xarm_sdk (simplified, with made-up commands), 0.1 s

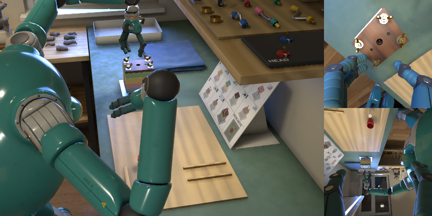R 302 -243 332, 8 76 -64, -100 10 -1, 126, tips 0 -75 146, 12 74 147, -12 74 147. L 523 408 197, -2 1 -100, 50 -86 -2, 52, tips 0 40 146, 12 -29 147, -12 -29 147. Base. Camera -23 -1096 877, 35 78 -52, 91 -42 0
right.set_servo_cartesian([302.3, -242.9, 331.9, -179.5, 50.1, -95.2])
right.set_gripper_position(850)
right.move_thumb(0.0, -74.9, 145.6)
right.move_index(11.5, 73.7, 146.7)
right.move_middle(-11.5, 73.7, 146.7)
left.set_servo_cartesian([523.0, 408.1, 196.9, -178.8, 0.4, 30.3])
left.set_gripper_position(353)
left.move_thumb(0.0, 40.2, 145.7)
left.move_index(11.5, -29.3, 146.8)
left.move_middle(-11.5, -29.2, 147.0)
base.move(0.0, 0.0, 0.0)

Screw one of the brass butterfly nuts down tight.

right.set_servo_cartesian([302.3, -242.9, 332.0, -179.4, 50.1, -95.2])
right.move_index(11.5, 73.6, 146.8)
right.move_middle(-11.5, 73.6, 146.8)
left.set_servo_cartesian([532.5, 412.3, 196.3, -178.3, 0.4, 40.7])
left.set_gripper_position(269)
left.move_thumb(0.0, 30.2, 145.7)
left.move_index(11.5, -26.5, 146.8)
left.move_middle(-11.5, -27.6, 146.9)
